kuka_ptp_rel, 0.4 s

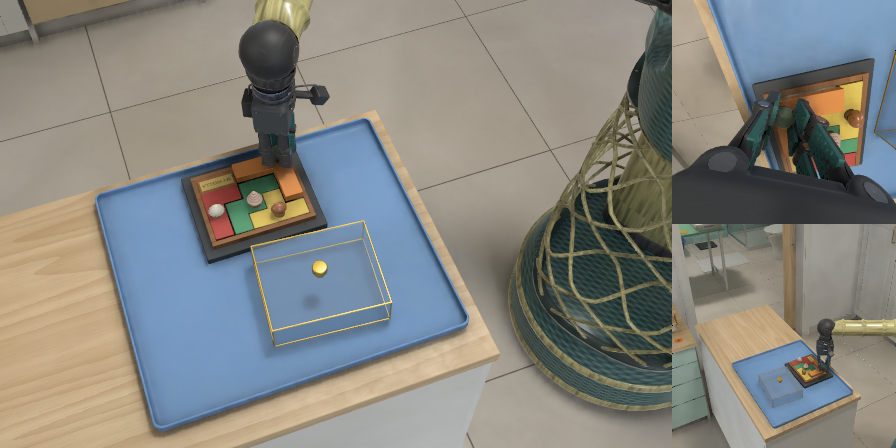R joints 124 83 56 108 94 88 -94, 615 -578 891, 1 1 -100, 89 46 1, 22. Torso joints 548. Camera 1276 27 2034, -44 -32 -84, -59 81 0

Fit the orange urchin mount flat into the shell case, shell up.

PTP_REL {A1 -0.44, A2 0.01, A3 -0.39, A4 0.01, A5 -0.29, A6 -0.78, A7 -0.02}
GRIP(0.0)
